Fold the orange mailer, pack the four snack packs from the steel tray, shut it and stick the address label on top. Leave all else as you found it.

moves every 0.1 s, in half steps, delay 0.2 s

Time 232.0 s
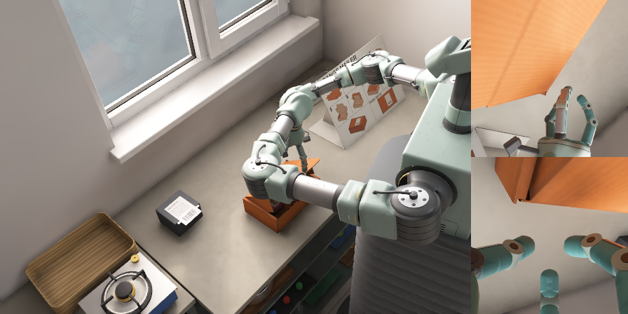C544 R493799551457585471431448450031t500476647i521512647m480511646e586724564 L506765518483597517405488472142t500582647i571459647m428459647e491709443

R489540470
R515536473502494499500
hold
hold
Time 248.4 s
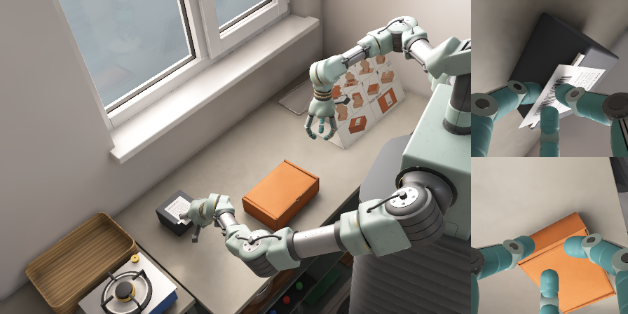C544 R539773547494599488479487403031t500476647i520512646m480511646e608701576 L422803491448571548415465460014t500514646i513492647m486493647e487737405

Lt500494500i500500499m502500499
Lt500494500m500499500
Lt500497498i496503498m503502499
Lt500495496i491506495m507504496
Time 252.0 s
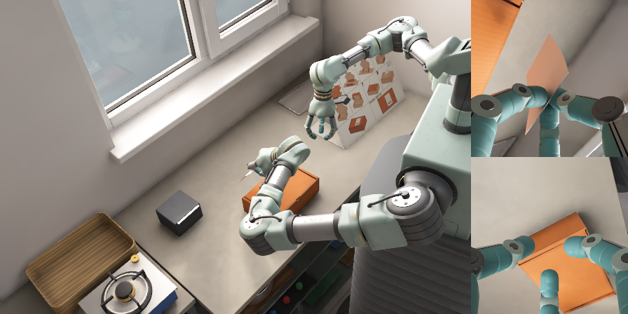C544 R539773547494599488479487403031t500476647i520512646m480511646e608701576 L484772513449571549415464462001t500507646i509495645m494496645e488733419

L580528521500502500500
L540556509
L510566497
L504552492502500499500
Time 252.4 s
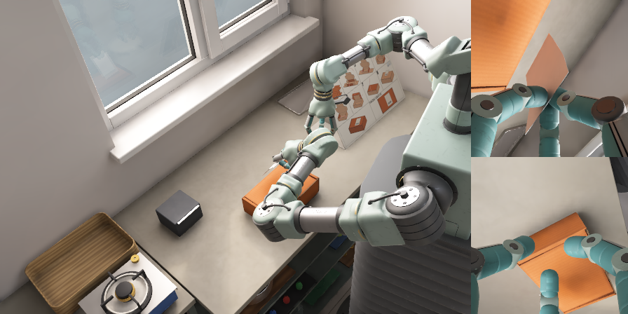C544 R539773547494599488479487403031t500476647i520512646m480511646e608701576 L504773519449571549415464462001t500507646i509495645m494496645e496739432

L509536485
L518530481e506514488
L524532476
L524534476
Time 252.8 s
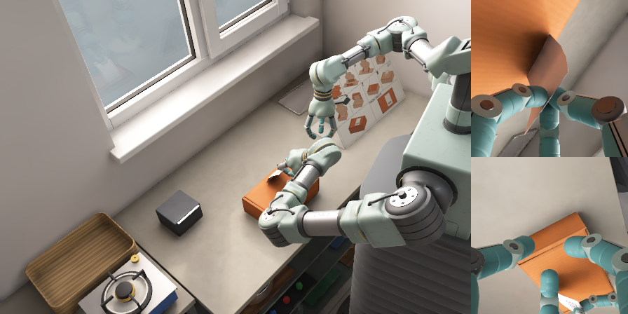C544 R539773547494599488479487403031t500476647i520512646m480511646e608701576 L505783519449571549414465462001t500507646i509495645m494496645e499744430

L523538477
L518542481
L513540484
L510538487
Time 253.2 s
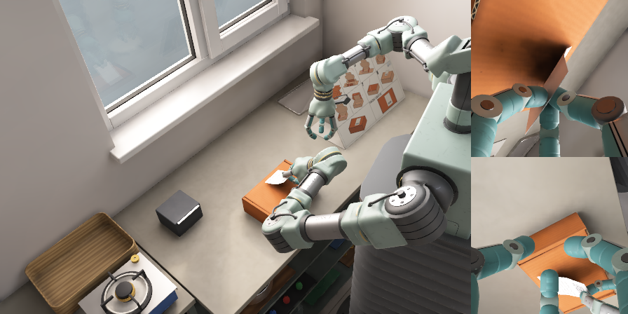C544 R539773547494599488479487403031t500476647i520512646m480511646e608701576 L509790515449571549414465462001t500507646i509495645m494496645e501748427

L507532489
L507526492
L505516493
hold
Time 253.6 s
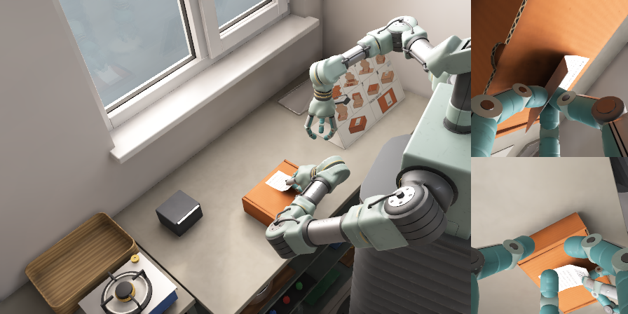C544 R539773547494599488479487403031t500476647i520512646m480511646e608701576 L511797513449571549414465462001t500507646i509495645m494496645e503752426

hold
L500498497
hold
Lt500497499i498501499m503502499
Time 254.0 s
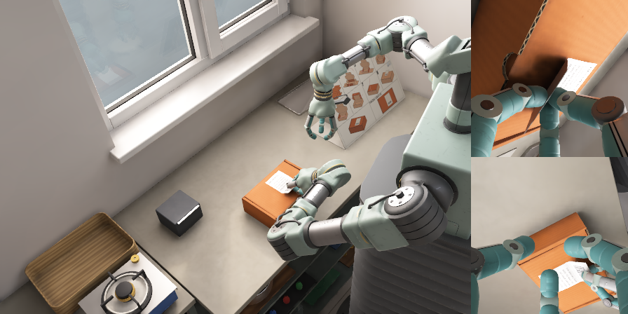C544 R539773547494599488479487403031t500476647i520512646m480511646e608701576 L511799513449571549414465462001t500507646i509495645m494496645e503753425

L500496497496500495500t500499500i499500500m501501500
L499494498491500492500t500501500i501500500m499500500
L497492500489500489500t500502500i502499500m498499500
L498492501487500487500t500499499i500500499m500500499
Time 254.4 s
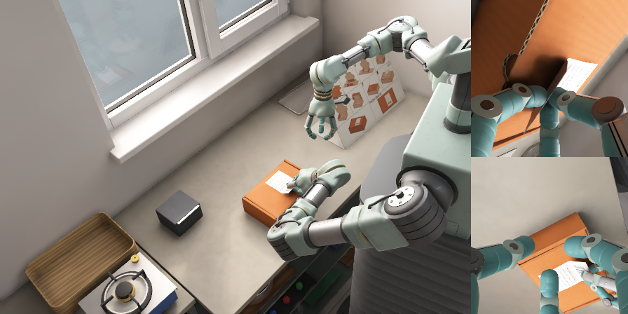C544 R539773547494599488479487403031t500476647i520512646m480511646e608701576 L511800513450571549414465462001t500507647i509494645m493496646e503753425

L498492501486500486500t500500499i501500500m499500500
L497492502485500484500t500503500i504498500m497498500
L495492504482500481500t500510500i510495501m493496501
L492494506480500478500t500506500i508496501m496498500
